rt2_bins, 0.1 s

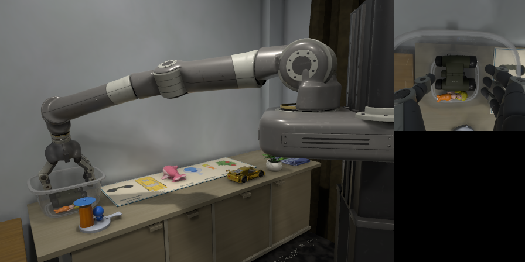R 858 -43 80, 15 -21 -96, -64 -77 7, 111, tips 0 -68 176, 30 66 178, 0 66 178, -30 66 178. Base. Camera 118 734 421, 29 -94 -17, -96 -29 -4

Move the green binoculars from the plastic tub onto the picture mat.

0 129 127 125 128 128 128 69 128 128 128 128 128 128 128 128 128 128 128 128 128 128 128
